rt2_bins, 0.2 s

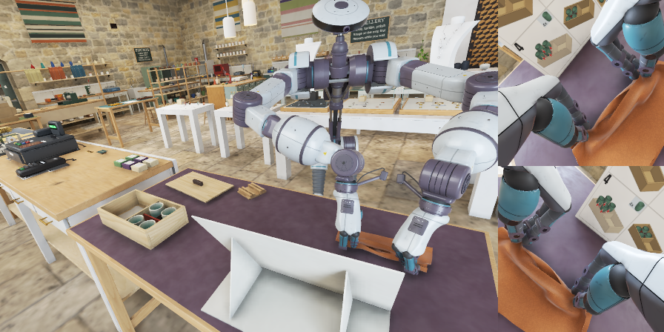R 787 -6 865, -27 5 -96, 95 -18 -27, 0, tips 21 46 154, 32 62 155, 6 64 155. L 856 140 865, -21 17 -96, -74 62 27, 0, tips 20 -46 154, 31 -62 155, 5 -58 153. Base. Camera 1464 -106 1421, -88 -26 -39, -24 97 -11

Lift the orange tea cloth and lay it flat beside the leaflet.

0 128 128 128 128 128 128 255 128 128 128 128 128 128 128 128 128 129 128 128 128 128 128 254 128 128 128 128 128 128 128 128 128 128 128 128
